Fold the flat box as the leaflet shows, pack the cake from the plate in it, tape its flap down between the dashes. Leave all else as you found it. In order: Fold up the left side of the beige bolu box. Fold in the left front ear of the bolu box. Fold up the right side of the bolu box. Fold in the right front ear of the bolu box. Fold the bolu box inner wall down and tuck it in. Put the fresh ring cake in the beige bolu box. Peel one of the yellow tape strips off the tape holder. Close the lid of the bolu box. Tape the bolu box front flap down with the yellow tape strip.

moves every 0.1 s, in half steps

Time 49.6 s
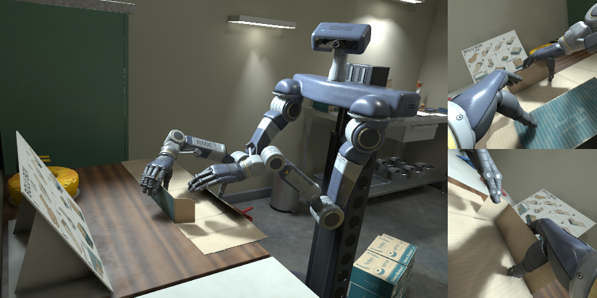C517 R457622516492587451486450414096t516490623i521608623m504606625r488607622l472604602e528616591 L495615512450585516582541539096t516511623i521395625m504393626r488393622l472396602e601633526

R504510501t498499499 L539486491510494506500
Rt498501500i500499501 L554478496508498508500
Rt498501500i500499501 L557480497508498508500t498500499
R504508499498498500500 L558492495510498508500t499501499
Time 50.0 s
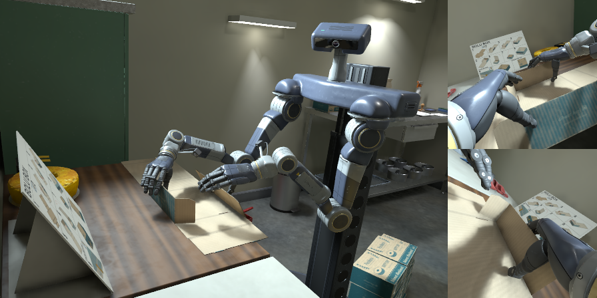C517 R457622516493587451487450414096t515491623i521608623m504606625r488607622l472604602e528616591 L505611511445581521579542545096t514510623i521395625m504393626r488393622l472396602e609635525

Ri500497501 L560504492510498508500t499501499
L559512490508498506500
L557516489508498506500t500499500
Rt499501500 L551524488508498506500t501501501
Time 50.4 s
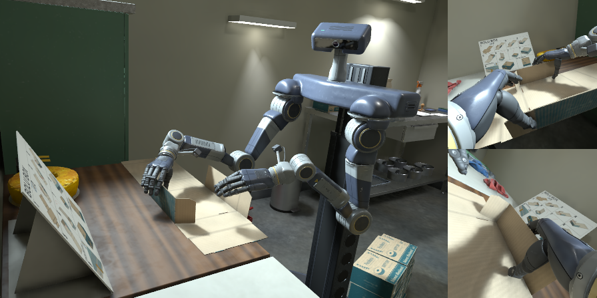C517 R458622516493587451487450414096t515491622i521605624m504606625r488607622l472604602e528616591 L517613509440576525576543549096t514511623i521395625m504393626r488393622l472396602e627635524

L542530486508498506500
L533536482507498505500
Rt500501500 L526540480507498505500e558482495
L515526486
